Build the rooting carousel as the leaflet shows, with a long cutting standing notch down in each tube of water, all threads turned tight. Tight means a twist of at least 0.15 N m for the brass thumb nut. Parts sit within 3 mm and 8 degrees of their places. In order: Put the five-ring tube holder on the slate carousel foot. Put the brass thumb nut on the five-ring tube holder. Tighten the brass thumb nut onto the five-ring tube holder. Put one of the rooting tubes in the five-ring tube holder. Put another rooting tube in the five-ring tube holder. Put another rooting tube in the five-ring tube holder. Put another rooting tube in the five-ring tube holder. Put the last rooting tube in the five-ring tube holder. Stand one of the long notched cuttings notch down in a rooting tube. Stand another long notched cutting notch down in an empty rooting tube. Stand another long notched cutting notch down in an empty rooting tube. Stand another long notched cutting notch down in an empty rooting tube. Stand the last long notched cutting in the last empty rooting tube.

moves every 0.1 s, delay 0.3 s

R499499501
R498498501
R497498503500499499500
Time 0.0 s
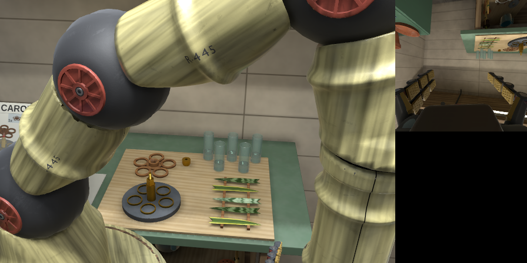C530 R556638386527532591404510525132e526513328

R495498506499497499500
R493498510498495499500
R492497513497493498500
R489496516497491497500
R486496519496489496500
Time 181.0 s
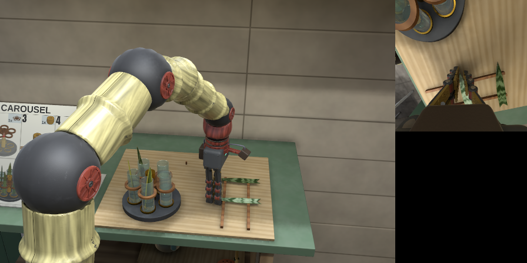C530 R516695500500600500532500595011e477572418

hold
hold
hold
hold
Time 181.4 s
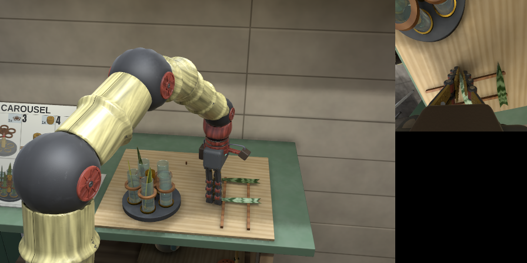C530 R516695500500600500532500595008e477572418

hold
R499489499500500502500
R499478499501501504500
R498467500502502510500
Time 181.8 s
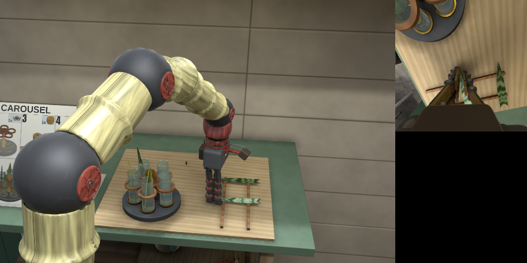C530 R516696500500600500532500595007e477572418

R495463500503502515500
R492461502503502518500
R490461503503503519500
R488463504503503519500
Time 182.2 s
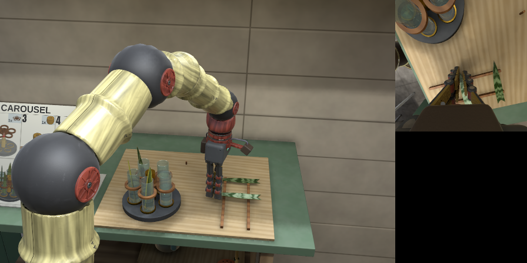C530 R515689499494600501533501594007e478570416

R486463504503503519500
R484463504503502519500
R482464505503502519500
R481465505504503519500
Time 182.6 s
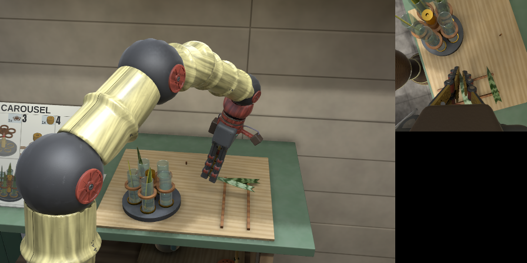C530 R512674501470595507536505593007e483567414

R480466506504503520500
R479466506504503520500
R479466506503502520500
R478466507503503519500
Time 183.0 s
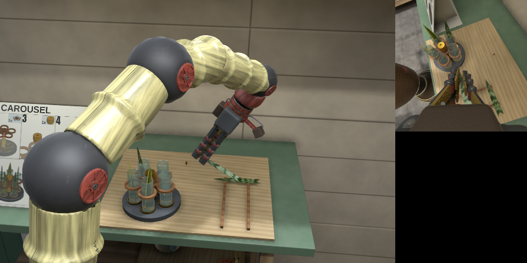C530 R505660503447584513538510592007e486566413

R478467507503503519500
R477469506503503519500
R478471505503502518500
R481478505503502515500
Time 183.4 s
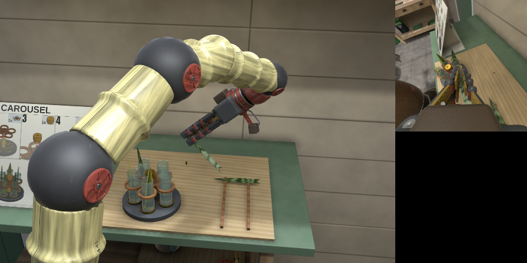C530 R497647507428567519538515591007e489566413

R484485504503502511500
R490492501
Re501507502
R499498498500500501500
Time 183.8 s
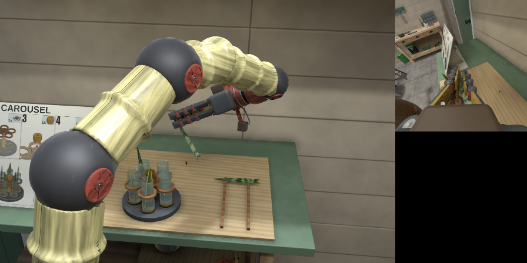C530 R488636510415548524537520591007e489566414

hold
hold
R483501496
R467503494
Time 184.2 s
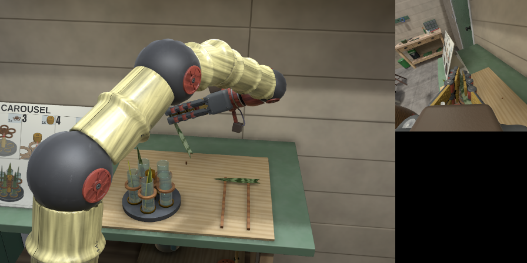C530 R486634510413542526537520591007e489567413

R458503493
R462501495
R470502497
R479502500
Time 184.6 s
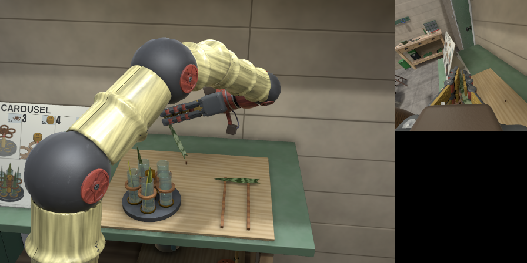C530 R480636510413542526537520591007e486566412

R487503500
R493505499
R497507498
R500508498501500501500
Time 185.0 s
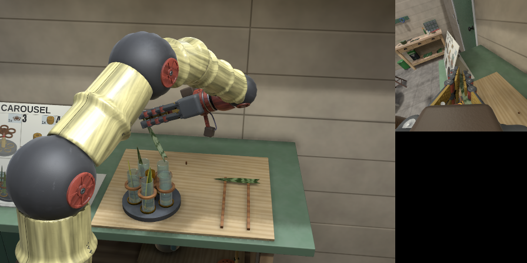C530 R467637509413542526537520591007e479563410

R508506496502500507500
R517502494504500514500
R523503493505500518500
R523507493506500519500
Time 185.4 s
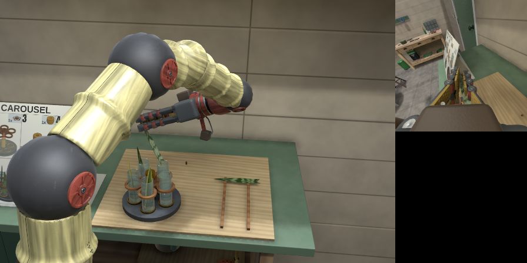C530 R466640509413542526537520591007e479564411

R520514493506500519500
R517520493505500517500
R511525495503500513500
R506527497502500508500
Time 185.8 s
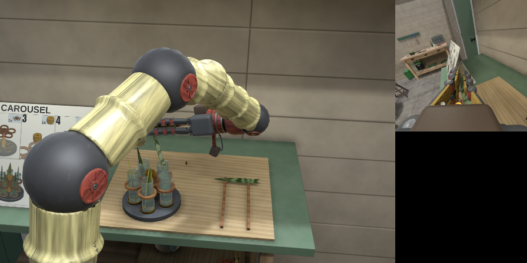C530 R474643507406520527532522592007e488573416

R501524497
R500517497
R499508498
hold
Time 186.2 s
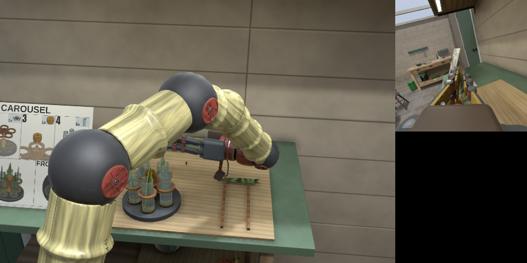C530 R479653506404501528527522594007e497586422

hold
hold
R500502499
R501506500
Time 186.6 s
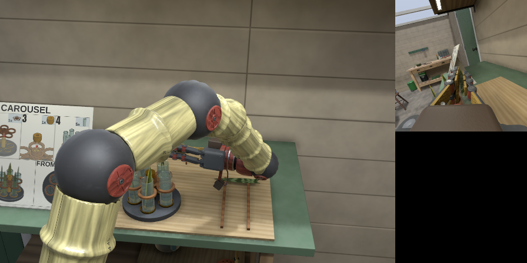C530 R479658505404500528527522594007e498589423

R501507500
R500504499
hold
hold
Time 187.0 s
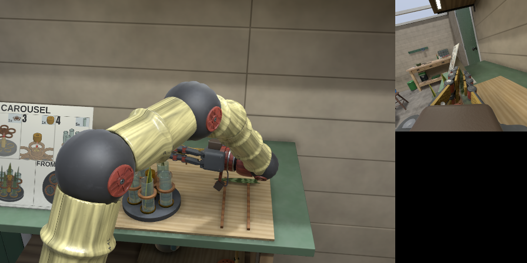C530 R479660506404501528527522594007e499590424

hold
hold
R500499499500500500514
hold
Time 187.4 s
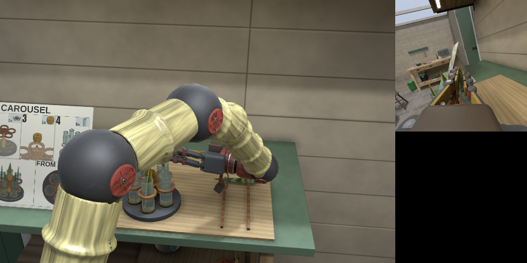C530 R480661506404500528527522594007e499591424

hold
hold
hold
hold
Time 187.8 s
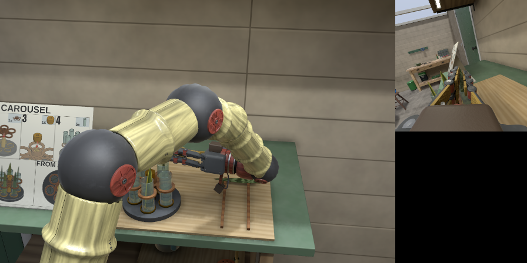C530 R480661506404501528527522594007e499591424

R501498498
R510498496
R521498493500500499500
R524501495499500493500
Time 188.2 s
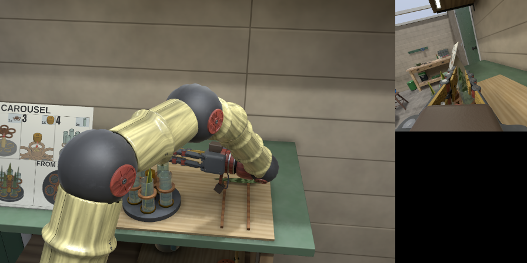C530 R480661506404501528527522594021e499591424

R521505500498499485500
R516507505497498480500
R514509507497498479500
R514510508496498479500
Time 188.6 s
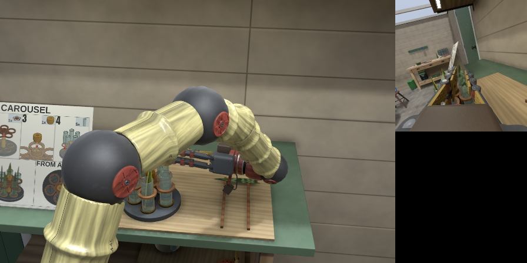C530 R487662504404504528528522593021e502591423

R514510508496498480500
R514509509497498480500
R513510509497498479500
R513509509497498479500
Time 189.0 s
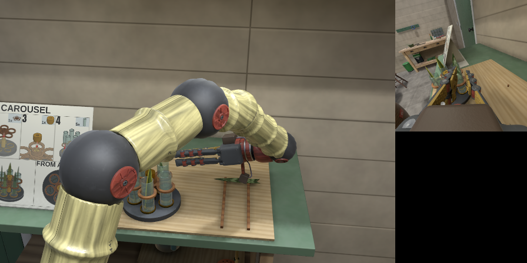C530 R493666507408531524531519593021e501587422

R513510509496498479500
R513511509496498479500
R513510510497498479500
R513510509497498480500
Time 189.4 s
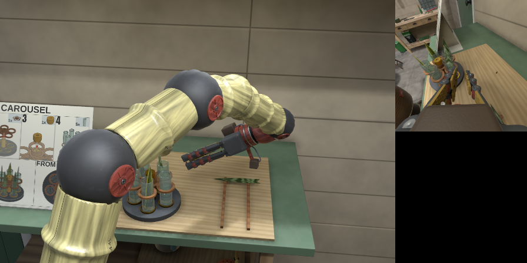C530 R499671511420557519533514593021e498583423

R513510509497498480500
R513511509497498479500
R513511510497498479500
R513510509497499479500
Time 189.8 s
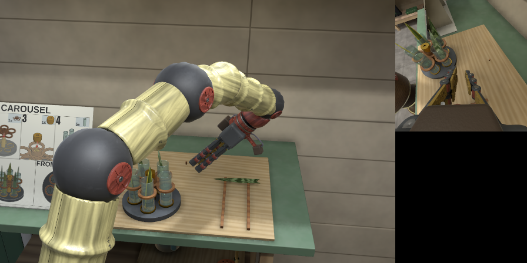C530 R505676515439578514534510594021e494581426

R513511509496499479500
R512511509496498479500
R512512508497498479500
R510512507497498480500
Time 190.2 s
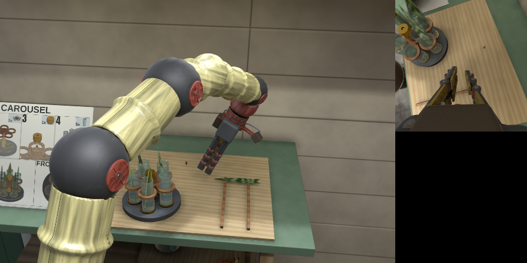C530 R511681520463593508533505594021e489580429

R508511504497498483500
R504507502498499489500
hold
hold
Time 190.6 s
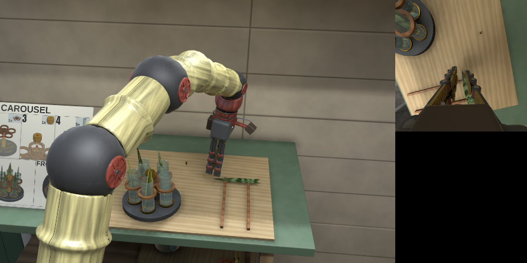C530 R517686524490600502532501595021e483581433

hold
hold
R499499499
R499504499
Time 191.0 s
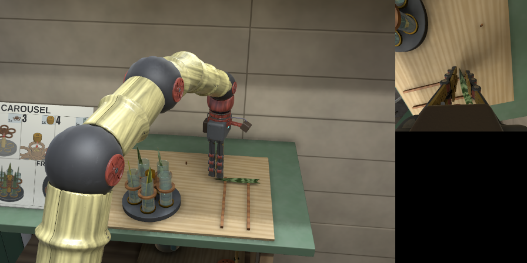C530 R518688525500600500531500595021e481581434

R499514498500501500500
R499519497
R499516497
R500507499
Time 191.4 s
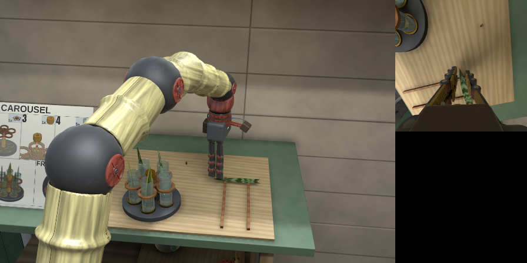C530 R518689525500600500531500595021e481582434

Re499510501
hold
R499501498500500500500
R499501498500500500490
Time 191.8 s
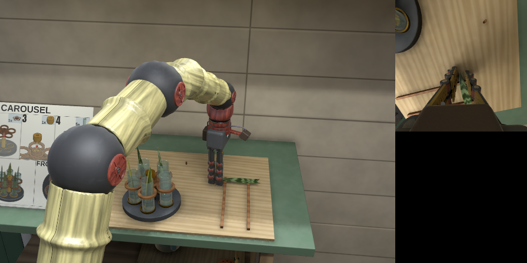C530 R518695525500600500532500595021e481584436

R499501498500500500490
R499501498500500500490
hold
R499501498500500500490
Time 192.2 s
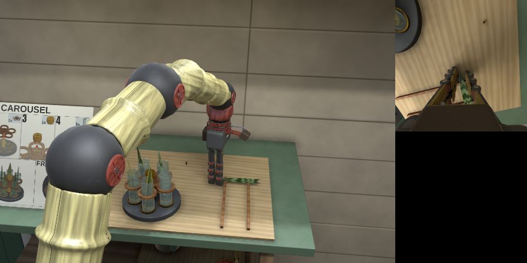C530 R518695525500600500532500595021e481585435

R499501497499500500485
hold
hold
hold
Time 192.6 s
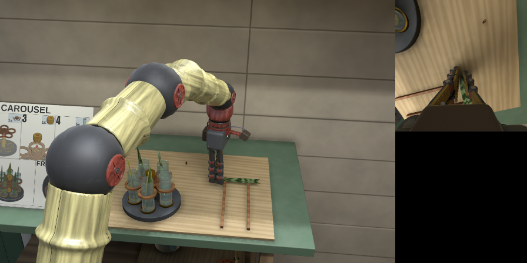C530 R518695525500600501532499595010e481585435

hold
hold
hold
hold
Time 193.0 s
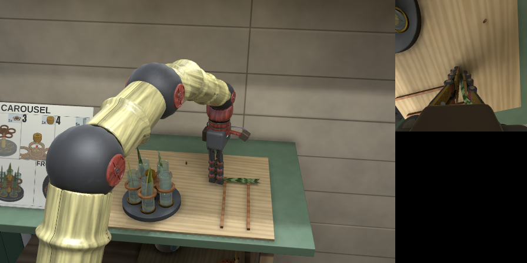C530 R518695525500600500532500595008e481585435

hold
R499489498500501502500
R498477498501501505500
R497464497503502510500
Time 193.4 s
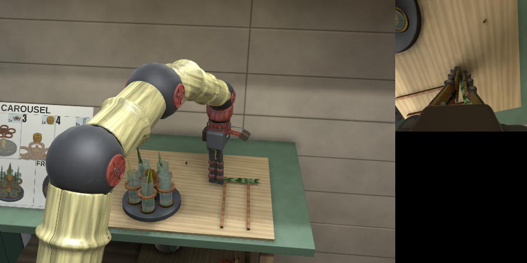C530 R518695525500600500532500595007e481585435

R495460494504504515500
R493458491504505518500
R490459489504505519500
R488461486504505519500
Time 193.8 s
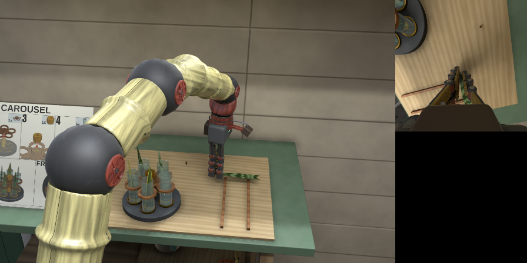C530 R517688524494600502534500594007e482582433

R486462483505505519500
R484463481505505519500
R483465479504504519500
R483467478504504519500
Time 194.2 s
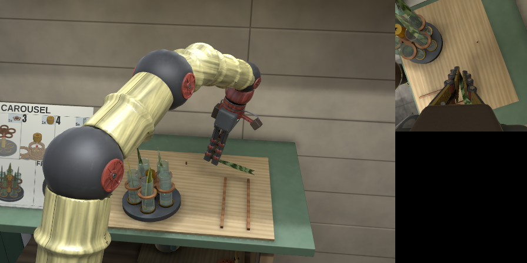C530 R514673520470595510540503592007e486575426

R482467478504504519500
R481467477504505519500
R481468476504505519500
R481468476505504519500
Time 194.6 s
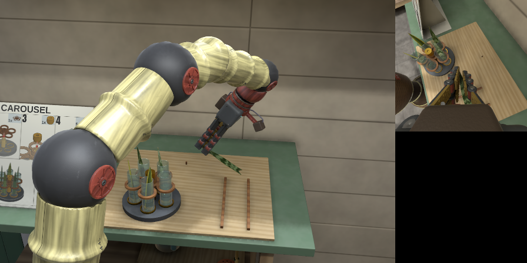C530 R507659513448583519545507589007e488569417

R481468477505504519500
R480470478504504518500
R480472479504504517500
R482478484503503514500
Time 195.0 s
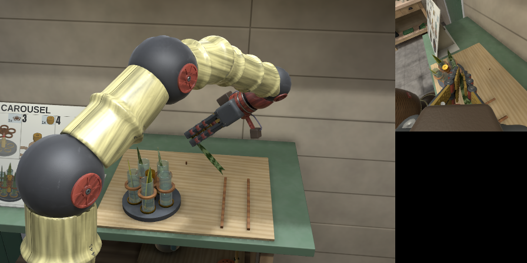C530 R499647504431566529548513587007e487563407

R485486489502502511500
R492492495
R497496497501500503500
hold
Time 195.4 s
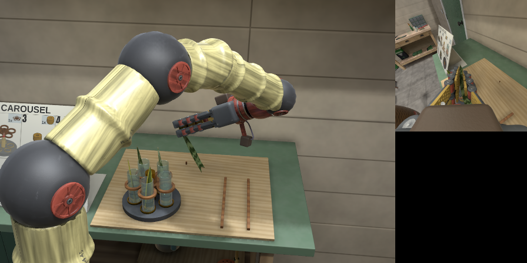C530 R492636496420547537550519585007e485560400

hold
hold
Re498506499
hold
